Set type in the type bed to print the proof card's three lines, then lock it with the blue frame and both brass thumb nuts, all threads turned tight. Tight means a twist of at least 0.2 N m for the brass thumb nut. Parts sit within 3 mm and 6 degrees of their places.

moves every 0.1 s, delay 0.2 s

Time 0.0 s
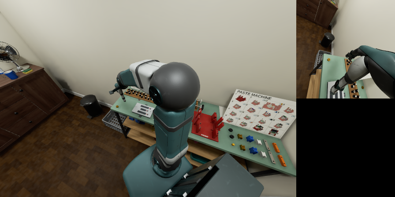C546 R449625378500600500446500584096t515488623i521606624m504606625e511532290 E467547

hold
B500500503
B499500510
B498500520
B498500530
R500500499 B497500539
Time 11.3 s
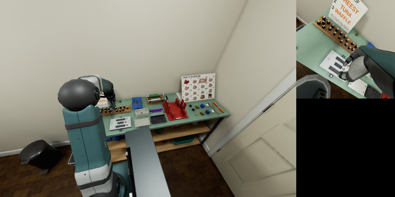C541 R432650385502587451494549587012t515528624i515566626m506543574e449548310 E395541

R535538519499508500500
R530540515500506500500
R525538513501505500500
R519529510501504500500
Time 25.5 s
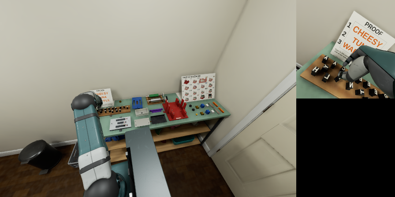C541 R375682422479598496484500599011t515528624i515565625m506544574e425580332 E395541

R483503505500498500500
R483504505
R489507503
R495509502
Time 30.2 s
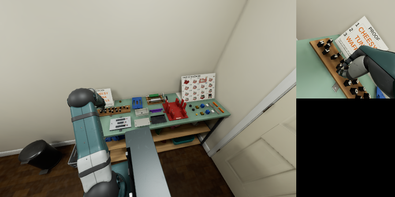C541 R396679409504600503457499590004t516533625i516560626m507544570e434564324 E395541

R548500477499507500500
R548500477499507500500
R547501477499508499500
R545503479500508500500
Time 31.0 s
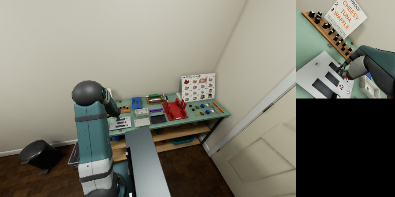C541 R434681390505600502478500597004t516533625i516560626m507544570e449553317 E395541

hold
hold
hold
R502501496497501500500
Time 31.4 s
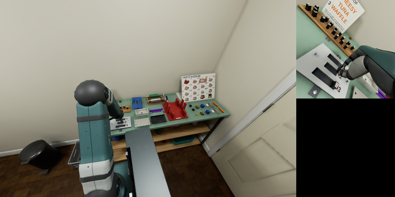C541 R438682388505600501480500598004t516533625i516560626m507544570e450552317 E395541

R503503491494501499500
R503504487492500499500
R503505485490501499500
R503507487491501499500
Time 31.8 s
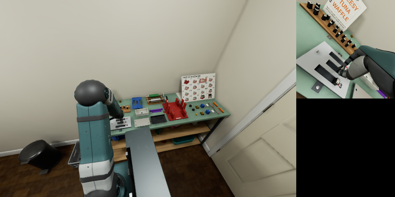C541 R439683384506600493481508598004t516533625i516560626m507544570e450552316 E395541

R502507492494500499500
R501507496
R500506498
R500505499
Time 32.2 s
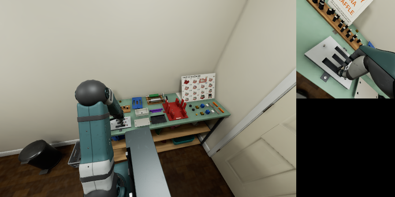C541 R440686380507598484481517597004t516533625i516560626m507544570e451553317 E395541

R500504500
hold
R500501501
hold
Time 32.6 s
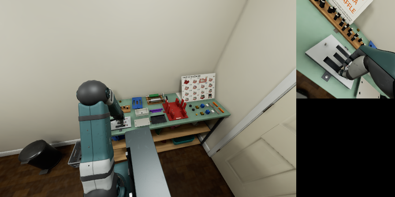C541 R440688379507598484481517597004t516533625i516560626m507544570e450554318 E395541

R499500502
R500500500504500501500
R500501497508500501500
R500502496509500501500
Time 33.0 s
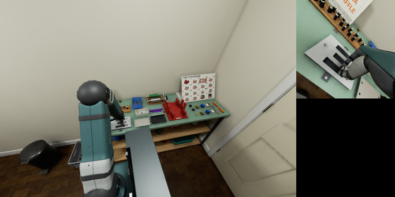C541 R440688380507599486481515597004t515533625i516560626m507544570e450554318 E395541

R501502496509500501500
R502501497507500501500
R503501498505500500500
R503501500503500500500
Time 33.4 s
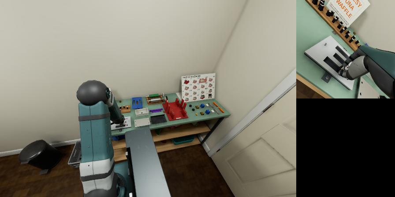C541 R440689379505600499481502598004t515533625i516560626m507544570e450554318 E395541

R503501500
R502501500
R500502500t500503499i500496499
Rt500501500i500499500
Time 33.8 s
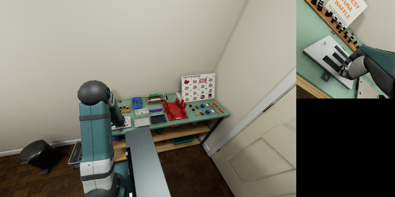C541 R441689379506600501481500598004t515533625i516560626m507544570e451554319 E395541

R500501499t500499500i500501500
Rt500497500i500504500
Rt500496500i500504500
hold
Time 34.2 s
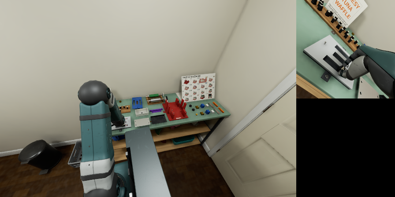C541 R441689379505600501481500598006t515531625i516561626m507544570e451554319 E395541

Rt500499500i499502500m500500502
Rt500501499i499501499
Ri499500499m500500502
Rt500501500m500500502
hold
Rm500500502
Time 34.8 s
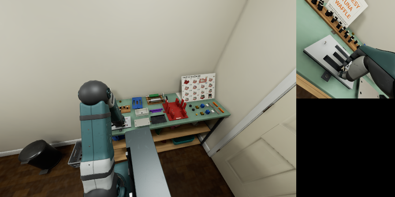C541 R441689379505600501481500598009t515529625i515564625m507544574e451554319 E395541

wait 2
R500490501t500498500i500502500
R500480504
R500481520
R499488537
R499495547500501500500
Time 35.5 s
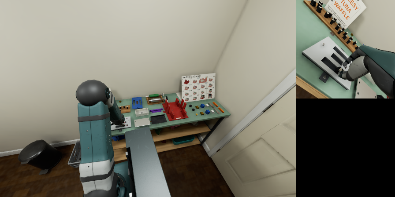C541 R441684381506600501481500598011t515528625i515565625m507544574e451552316 E395541

R499498549
R499498549
R499498549
R499499549
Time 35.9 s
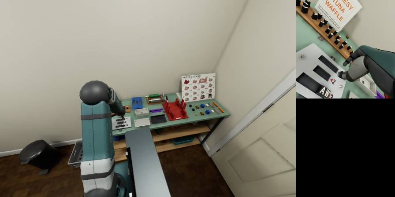C541 R440682401506600501482500598012t515528625i515566625m507544574e451558323 E395541

R499499548501500500500
R499499544
R500499539
R500499530
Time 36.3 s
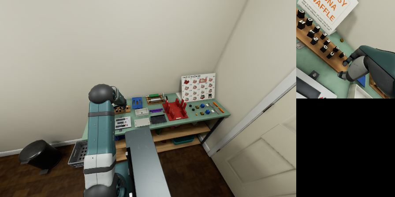C541 R440681422506600501483500598012t515528625i515566625m507544574e451568332 E395541

R500499520
R500499510500500500500
hold
hold
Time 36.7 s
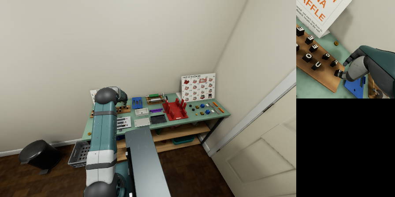C541 R440681434507600501483500599012t515528625i515566625m507544574e451575336 E395541

hold
R493502502t500501500i500499500
R487505504501498500500
R485507505500498500500
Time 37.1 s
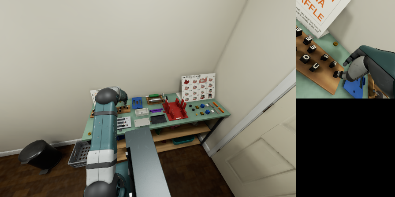C541 R440681434507600501483500599012t515528625i515566625m507544574e451575336 E395541

R486508504500498500500
R491509502
R496510500
R499509500
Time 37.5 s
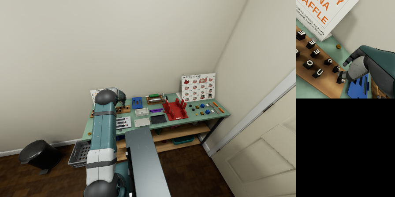C541 R434684436506600501480500598011t515528625i515565625m507544574e448579338 E395541

R500508500
R500505500
hold
hold
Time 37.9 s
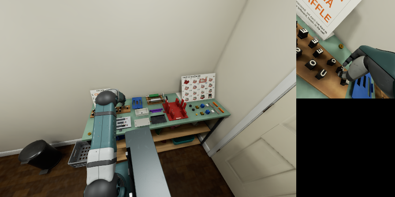C541 R433688436506600501480500598011t515528625i515565625m507544574e448581339 E395541

Rt500506500i500495500
hold
Rt500506500i501495500
Ri501496500
Rt500503499i501496499m500500499
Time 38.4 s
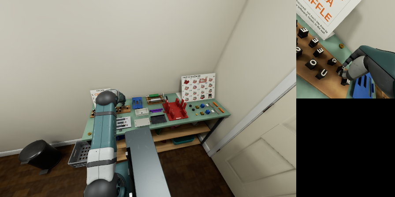C541 R433688436506600501480500598005t515533625i515562626m507544574e448581339 E395541

Rm500500497
hold
Rm500500497
hold
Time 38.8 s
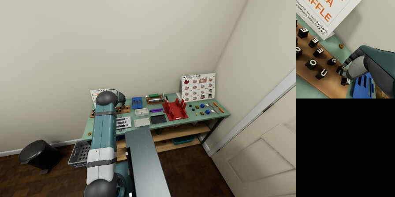C541 R433688436506600501480500598004t515533625i516560626m507544573e448581339 E395541

hold
R500487500
R500476496
R501478478500500500500
R501486460
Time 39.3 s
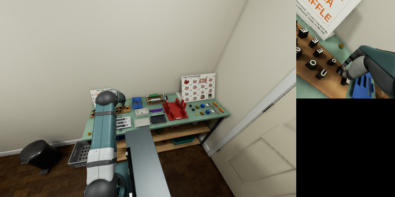C541 R433685436506600501480500598004t515533625i516560626m507544570e448577337 E395541

R501494450500499500500
R501499447
R501501446499499500500
R501501446499499500500
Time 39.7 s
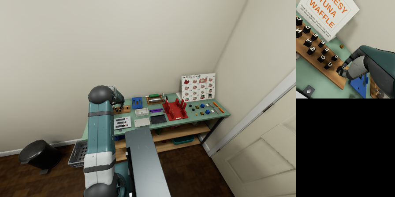C541 R434680419506600502479499598004t515533625i516560626m507544570e449563327 E395541

R501503448499499500500
R501505453499499500500
R500505466499499500500
R500504478499499500500
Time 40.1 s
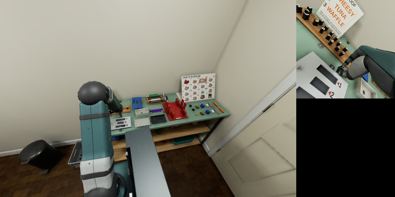C541 R434680396506600502477499597004t515533625i516560626m507544570e449554318 E395541

R500503489
Rt501504499i500498499m500500499
hold
R500500500
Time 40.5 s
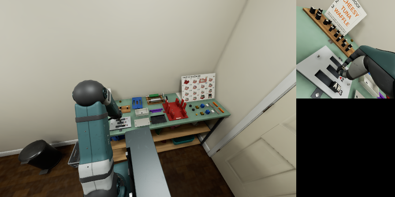C541 R434682387506600502476500597004t515533625i516560626m507544570e449552316 E395541

R500500499499500500500
R501501495497501500500
R503502491494502500500
R504504487491504501500
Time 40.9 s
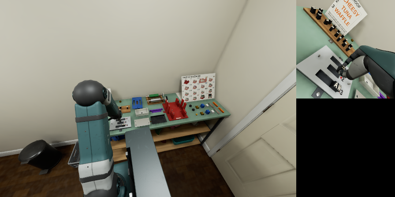C541 R434682387506600500477501597004t516533625i516561625m507544570e449552316 E395541

R504505485490504501500
R504506487491503500500
R503507491494502500500
R502507496497501500500
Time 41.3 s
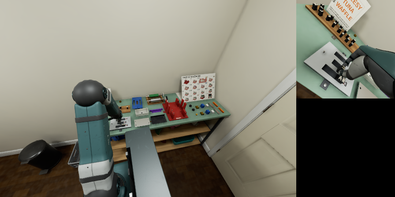C541 R436684380505599487481513597004t516533625i516561625m507544570e449552316 E395541

R501506499
R500505500
R500504500
R500503500
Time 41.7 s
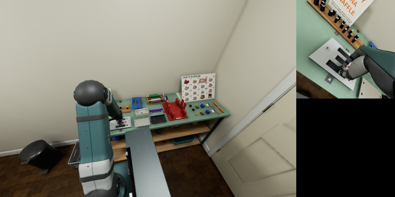C541 R437687379505598483483517597004t516533625i516561625m507544570e449553317 E395541

R500501501
hold
R499500501
R500501500504500500500
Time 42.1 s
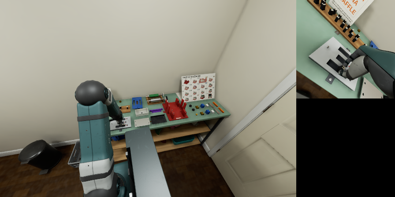C541 R437688379505598483483517597004t516533625i516561625m507544570e449554318 E395541

R500501498508500501500
R501501496509500501500
R501502496509500501500
R502502497507500501500
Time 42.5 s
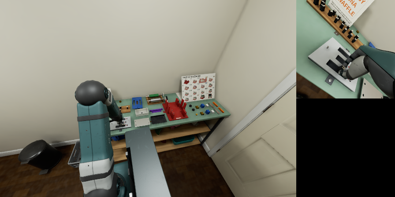C541 R436688379504599491483510598004t516533625i516561625m507544570e449554318 E395541

R503501498505500500500
R503500499
R503501500
hold
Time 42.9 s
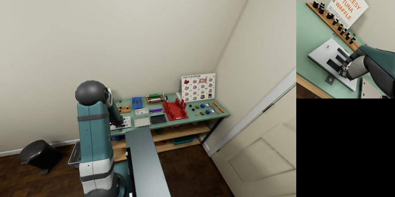C541 R438689378503600500482500598004t516533625i516561625m507544570e449554318 E395541

R500502500t500502499
R499502500t500501500i500499500
Rt500499500i500501500
Rt500498500i500503500
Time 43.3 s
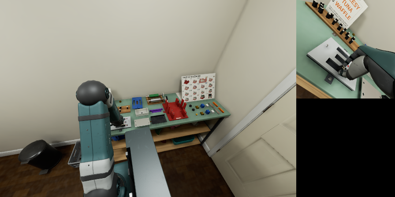C541 R438689378503600500482500598004t516533624i516561625m507544570e449554319 E395541

Rt500498500
hold
Ri499500500m500500502
hold
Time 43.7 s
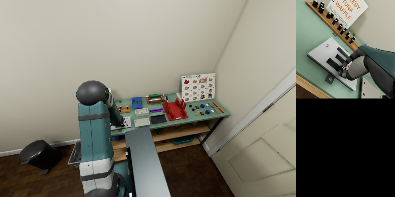C541 R438689378503600500482500598008t516531625i516563625m507544570e449554319 E395541

hold
Rt499499500m499500502
hold
Rm500500502
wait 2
R499488501t500498500i500502500m500500501
R494477503501501502500
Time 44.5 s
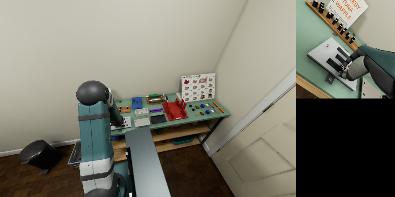C541 R438689378503600500482500598009t515530625i515563625m507544573e449554319 E395541

R480481513502504507500
R465492523502507511500
R457499528501509514500
R455500528501510515500
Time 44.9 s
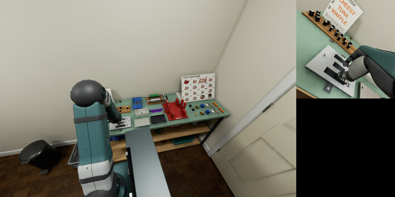C541 R429683384494600502488497599011t515528625i515565625m507544574e447552316 E395541

R455500528501510515500
R455500528501510516500
R455501528501510516500
R456501527500509516500
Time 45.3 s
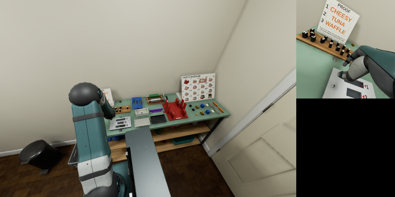C541 R409682397472596506504496600011t515528625i515565625m507544574e439559321 E395541

R459501525500509515500
R464501522500508513500
R474501516500506510500
R485500509500504506500
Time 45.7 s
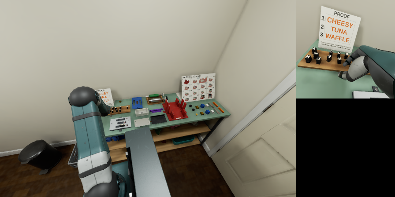C541 R391683408453588510518499598011t515528625i515565625m507544574e432567326 E395541

R493500504
R498500501
R500500500500500500500
hold
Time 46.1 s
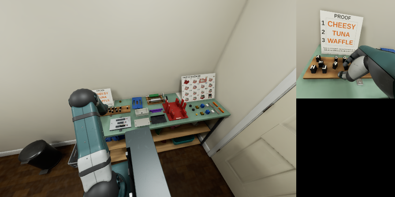C541 R386683411448585511521500598011t515528625i515565625m507544574e430569327 E395541

R499500501500500501500
R494501505501502503500
R489502511502503505500
R485502515502504507500
R484504515502504508500
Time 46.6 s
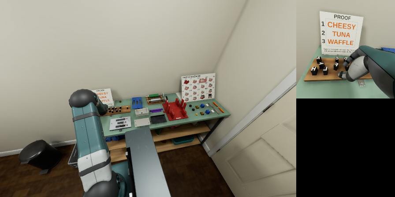C541 R384683413445583514524500597011t515528625i515565625m507544574e429571329 E395541

R489507510502503505500
R495510505501501503500
R498511502
R500510500
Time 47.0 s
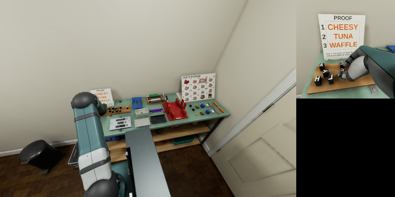C541 R379686418439578517528500596011t515528625i515565625m507544574e427577331 E395541

R500506500
hold
hold
Rt500506500i500495500
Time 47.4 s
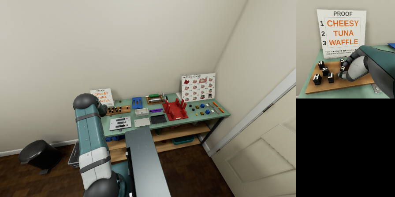C541 R378689418439577518528500596011t515528625i515565625m507544574e426579332 E395541

hold
Rt500506500i500495500
Rt500506500i501495500
Rt500503499i500496499m500500499
Rm500500498
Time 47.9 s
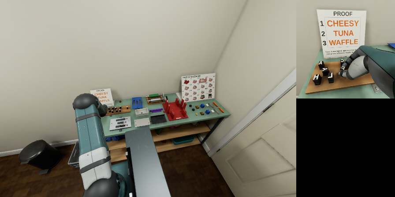C541 R378689418439577518528500596004t515533625i515561626m507544574e426579332 E395541

Rm500500497
Rm500500497
hold
hold
R501498498
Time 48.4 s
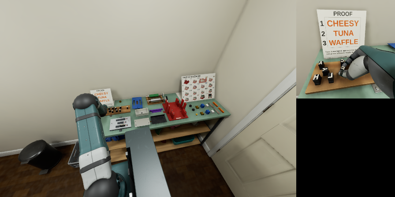C541 R378689418439577518528500596005t515532625i515560626m507544571e426579332 E395541

R501496497
R501499496
R500503497
R500503498
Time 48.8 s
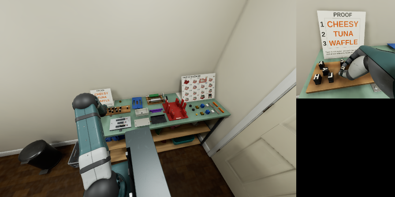C541 R379688417439577518528500596005t515532625i515560626m507544571e427578332 E395541

R500502500500499499500
R500501500499498496500
R499500501498496493500
R498500501498493491500
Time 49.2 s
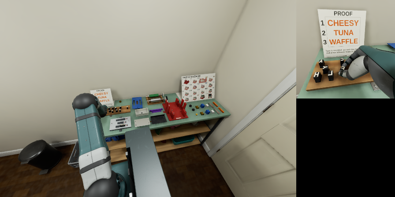C541 R379689417441579516526500597004t515532625i516560625m507544571e426579332 E395541

R498500501498492489500
R498500501498491489500
R498500501498490489500
R499500501499490489500
